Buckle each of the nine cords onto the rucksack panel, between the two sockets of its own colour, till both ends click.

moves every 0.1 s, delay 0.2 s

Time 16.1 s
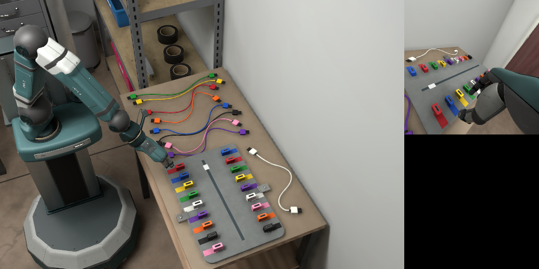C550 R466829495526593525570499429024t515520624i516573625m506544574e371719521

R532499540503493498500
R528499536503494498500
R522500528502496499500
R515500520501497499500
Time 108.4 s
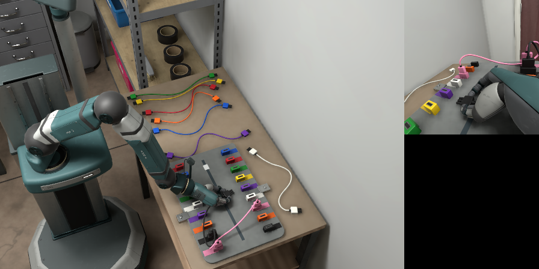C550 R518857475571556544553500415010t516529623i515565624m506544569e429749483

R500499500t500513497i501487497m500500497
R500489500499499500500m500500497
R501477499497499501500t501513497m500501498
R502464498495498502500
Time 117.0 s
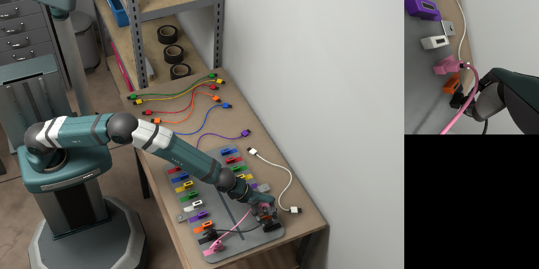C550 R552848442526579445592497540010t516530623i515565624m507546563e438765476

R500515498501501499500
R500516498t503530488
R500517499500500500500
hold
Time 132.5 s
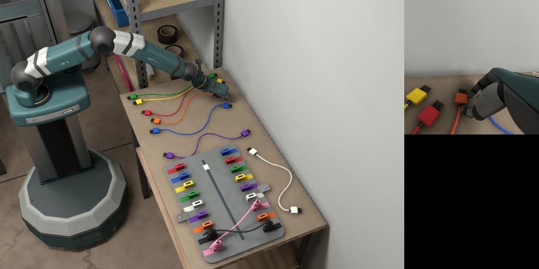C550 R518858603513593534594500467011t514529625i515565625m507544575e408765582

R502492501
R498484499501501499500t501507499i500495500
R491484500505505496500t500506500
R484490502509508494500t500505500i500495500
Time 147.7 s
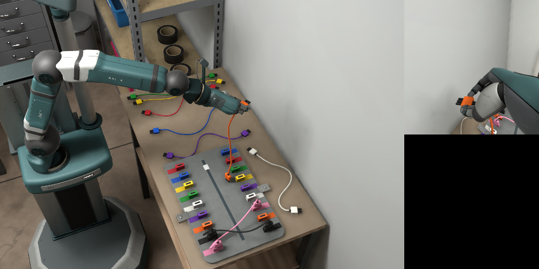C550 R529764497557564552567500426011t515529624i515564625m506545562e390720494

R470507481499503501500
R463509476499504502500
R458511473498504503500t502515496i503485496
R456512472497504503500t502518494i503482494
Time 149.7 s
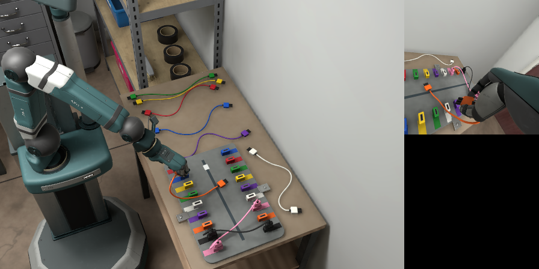C550 R478809466512598514587496450011t516529624i515564625m506545562e371716492

R506521501490485504500
R507520500489485503500
R508518498489485502500
R510517495488486501500
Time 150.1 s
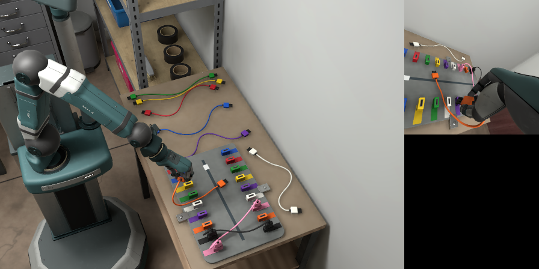C550 R480818466503600500596497472011t517529624i515565625m506545562e379717490

R512515491488486500500
R513513488487487499500t500514496i502485496
R515511485487488497500t500518495i503482494
R516510484486488497500t501521493i504478492
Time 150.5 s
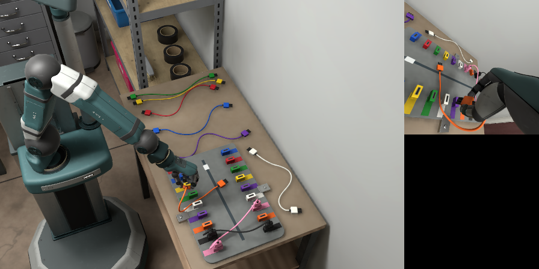C550 R485826463503599483600496494011t517529624i515565625m506545562e388719488

R516509483485488497500t502524491i505476490
R516509482485489497500t503527490i505473489
R516510482485489497500t503530488i504470487
R516513482485490497500
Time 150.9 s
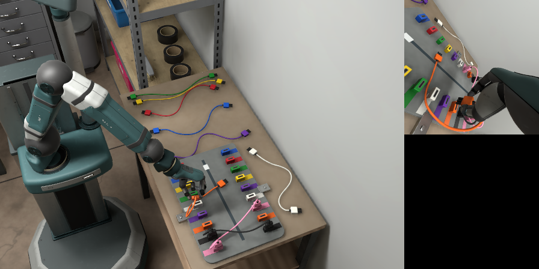C550 R492830456511593464599493514011t516529624i517564625m506545563e395722485

R514518484487491497500
R511523488489493498500t503527489i505474489
R506522493493496499500t503524491i504477491
R502519498t502517494i503483494m500500499
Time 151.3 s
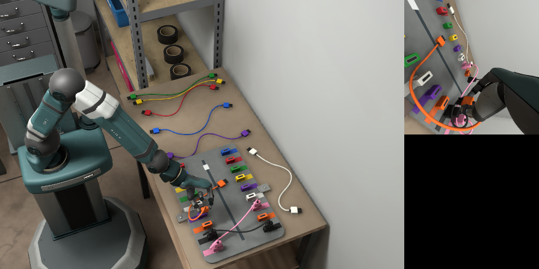C550 R499836448521583448595495530010t516529624i515564625m506545563e404727482

R499511500t501512496i502487496
Rt501513496
hold
hold
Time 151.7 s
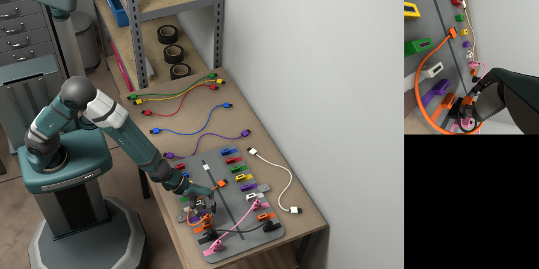C550 R501843446524579444594496534011t516529624i515564625m506545562e410731479

R500501500500499500500
R500501501499499501500
R501501501499498502500
R501501500499498502500
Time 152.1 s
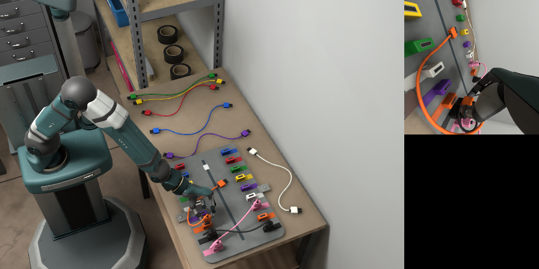C550 R501844446524579443594496534012t516528624i515564625m506545562e410731479

R500502500499499502500
R499502500499499501500
R500502501
R500502501
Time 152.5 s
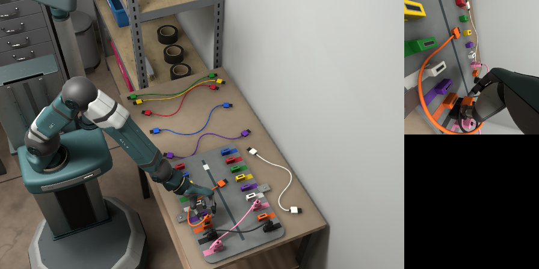C550 R501844446523579443593499536012t516528624i515564625m506545562e411732479

R500503500
R500503500
R500503500
R500503500
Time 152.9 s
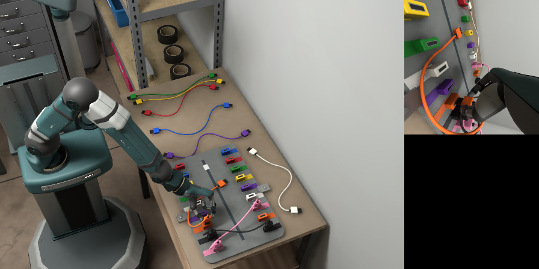C550 R501846446523578442593500537012t516528624i515564625m506545562e411732479

R499503500
R499503500500500499500
R499504500500500498500
R500504499500501498500t501516496i502486496m500500501
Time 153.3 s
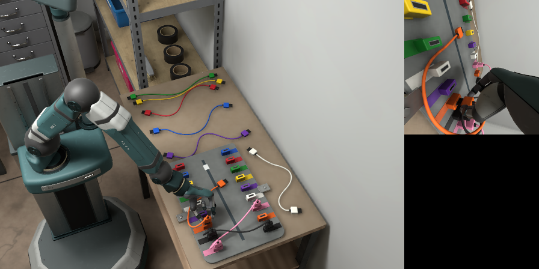C550 R501847446523578442593499537012t516528624i515564625m506545562e412733479

R500504499t502519494i503483494
Rt503522493i504480493
Rt504525491i504476491
Rt504528489i504474489
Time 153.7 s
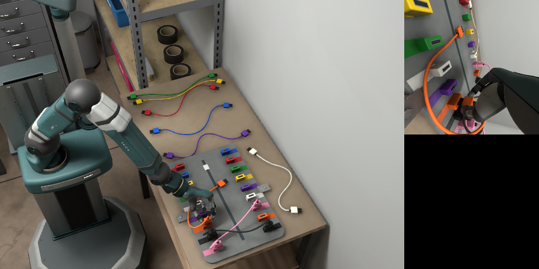C550 R501847446525578442593497536011t514529624i515564625m506545562e413733479

R500503500500500500500t505531488i505471487
R499504500500500498500t505530488
R497507500500501496500i499470486
R499508500500501496500t506529488
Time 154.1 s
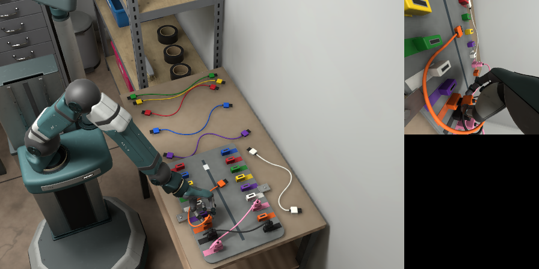C550 R501847445525577442593496536010t515530623i520564625m506545563e413733478

R500510499500501497500
R500509499500501498500
R500511499500501498500
R500513499
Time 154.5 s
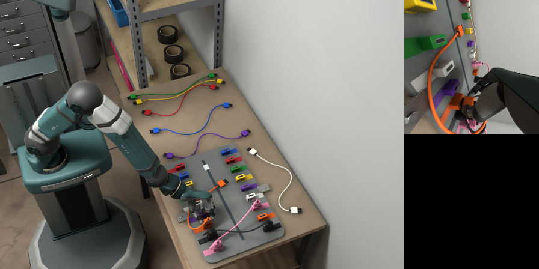C550 R500849445529576441593491535010t513530623i515564625m506545563e414735478

R500514499501501499500t506529488
R500515499501501499500
R501513499
R501513499500500500500
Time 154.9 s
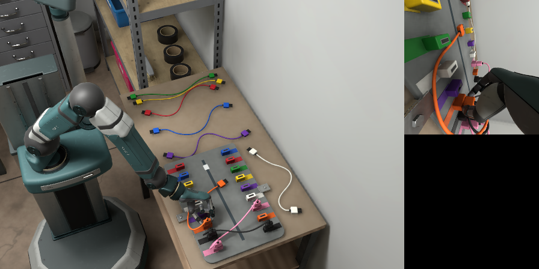C550 R500851446531575441593487534010t512530623i515564625m506545563e416736477

hold
hold
hold
R501507499t504515496i503484495
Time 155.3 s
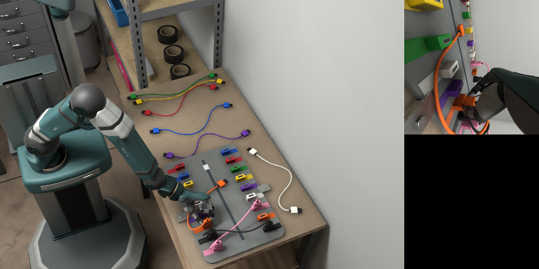C550 R500851446533574441593485534010t511531623i515564625m506545563e416737477

R500503500t500499500i500499500
R500502500t500498500i500502500
R500501499t500496500i500503500
R500499499t501491501i500507500m500500502
R500496501t503490501i500508500m500499506
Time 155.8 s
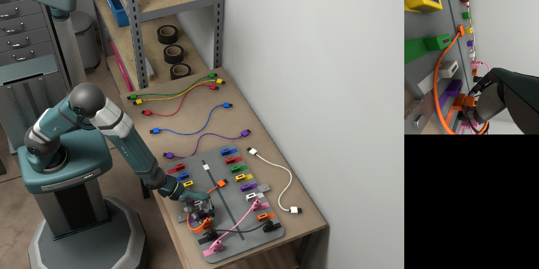C550 R500851446532574441593486533012t511529623i515567625m506545563e416736477

R497489505500499500500t503493501i500506500
R494482510501499500500i500502500m500500506
R493479515506501498500t502500500m500500506
R495479516510504496500m500499505
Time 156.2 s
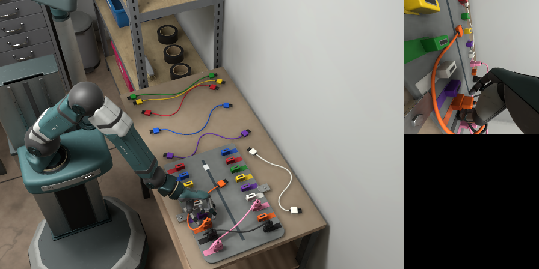C550 R499849446532575442593487534025t513520624i515575625m506544567e414735478

R498485513514507496500t501500500
R501491510516509495500
R502495509516509495500m500500501
R502497509516509495500
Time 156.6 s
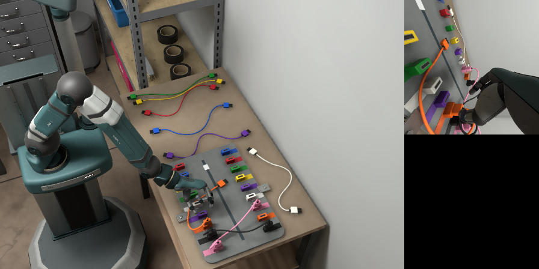C550 R497840453532580450594478526025t515520624i515575625m506544573e407729482

R502498509515509494500
R502499508515509494500
R502499508516509495500
R502499508516509495500
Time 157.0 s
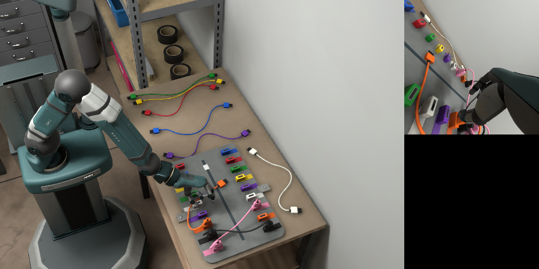C550 R498839457534588466594467507025t515519624i515575625m506543574e406728483

R502499508516509495500
R502500508516508495500
R502500508516508495500
R502501508516508495500
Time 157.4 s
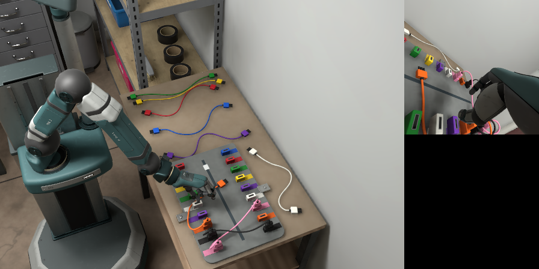C550 R499839461537591483591460485025t515519624i515575625m506543574e406728483

R501501508516508495500
R501502508516508495500
R501503508517508495500
R501504508517508495500
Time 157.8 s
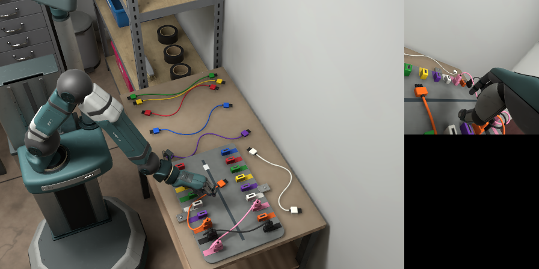C550 R500839465543590500584460465025t515519624i515575625m506543574e407729483

R502505508516508495500
R502506508516508495500
R501507509517508495500
R501508509517507496500
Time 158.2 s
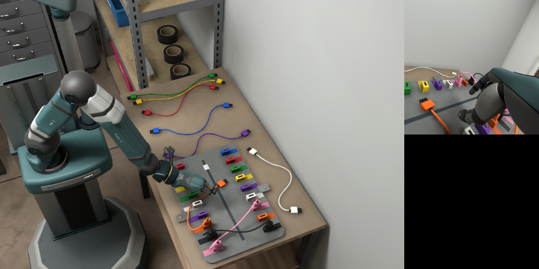C550 R501840470551585516576465445025t515519624i515575625m506543574e410730484

R501509509517507496500
R502509509517507495500
R501510508517507495500
R501510508516507496500
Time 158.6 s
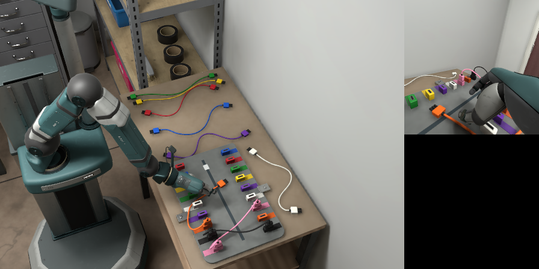C550 R502843474559575530567476429025t515519624i515575625m506543574e414733484

R501510508516506496500
R501508508514506497500
R501506506511504498500
R501504504508503498500
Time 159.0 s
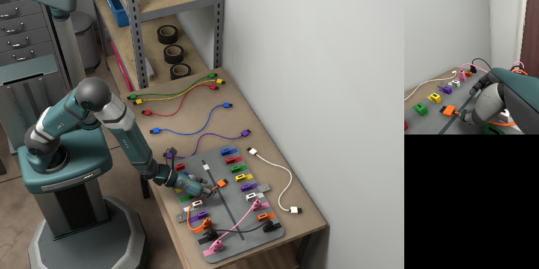C550 R503847478567562541557491419025t515519624i515575625m506544574e419737484

R500503502
R500501501
hold
hold
